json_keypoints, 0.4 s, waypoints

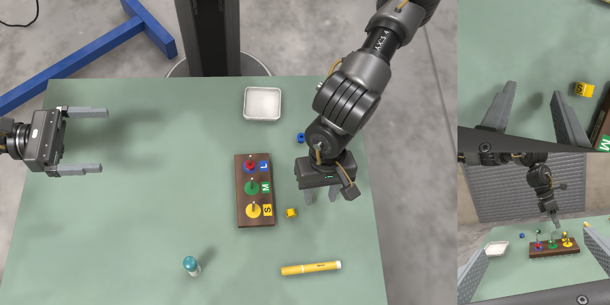R 556 -255 206, 10 99 -7, 99 -9 9, 110. L 680 164 40, 26 0 -97, 0 -100 0, 41. Camera 933 -39 879, -42 3 -91, 14 99 -4
{"right": {"points": [544.0, -374.3, 214.5, 491.5, -249.1, 200.2, 620.4, -261.2, 212.3]}, "left": {"points": [649.2, 164.0, 155.6, 680.3, 133.7, 39.6, 680.5, 194.7, 39.8]}}

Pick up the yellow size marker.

{"right": {"points": [544.2, -374.0, 214.6, 491.7, -248.9, 200.2, 620.6, -260.9, 212.3]}, "left": {"points": [648.0, 152.1, 172.3, 679.2, 121.8, 56.4, 679.3, 182.8, 56.5]}}
